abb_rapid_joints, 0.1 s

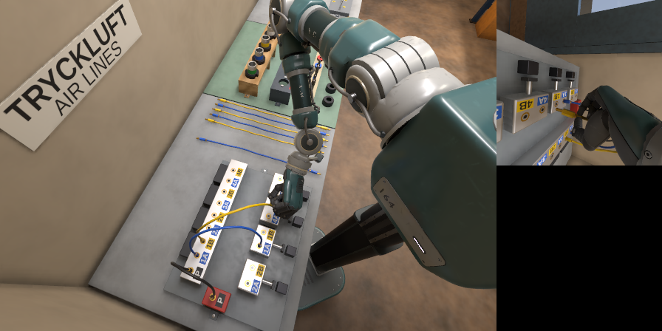R joints -15 82 -68 137 -68 -30 36, 215 -156 151, 71 -4 -70, 1 100 -5, 0, tips 18 37 107, 19 53 109, 7 44 65, -10 42 58, -22 41 53. Torso joints 909. Base. Camera 366 25 821, -18 -45 -88, -94 35 2
MoveAbsJ [-15.1,81.7,-68.1,137.2,-67.5,-30.3,36.0], vmax, fine, tool0;
g_MoveTo 0.0;
Set_thumb [17.8,36.6,107.1];
Set_index [19.1,52.7,108.6];
Set_middle [6.6,44.1,64.9];
Set_ring [-9.8,42.0,57.9];
Set_little [-21.9,40.9,52.7];
Set_torso [908.6];
Set_base [0.0,0.0,0.0];

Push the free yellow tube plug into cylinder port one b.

MoveAbsJ [-20.0,68.9,-68.3,132.6,-79.0,-43.9,35.5], vmax, fine, tool0;
Set_thumb [19.8,53.1,97.1];
Set_index [22.0,37.2,98.1];
Set_middle [6.6,44.6,64.3];
Set_ring [-9.8,42.9,57.2];
Set_little [-21.9,41.9,51.7];
Set_base [0.0,-0.2,0.0];
